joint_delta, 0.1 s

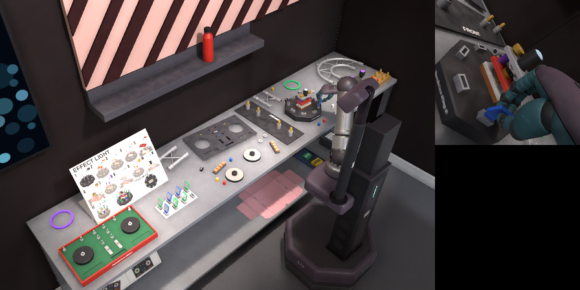R joints 46 36 -20 84 70 80 -133, 470 -351 94, 37 1 -93, 72 63 30, 1, tips 15 38 124, 24 54 125, 7 54 125, -10 43 56, -22 42 51. Torso joints 443. Base. Camera -707 1461 1588, 57 -48 -67, -65 -76 -1

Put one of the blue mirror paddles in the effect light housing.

R500500500500500500500499t500499500i500501500m500501500r500500500l500500500
